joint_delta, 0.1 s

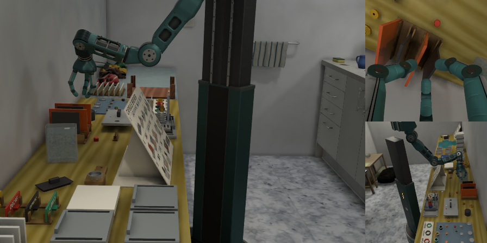R joints 45 29 79 -42 -103 -93, 365 -386 209, 7 -9 -99, 78 62 0, 34, tips 0 -25 152, 22 13 153, -22 13 153. Torso joints 836. Base. Camera 1470 1143 620, -72 -63 -27, -66 75 3

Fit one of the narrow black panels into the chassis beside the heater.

R471548400507563556500i500500500m500500500 B500500500
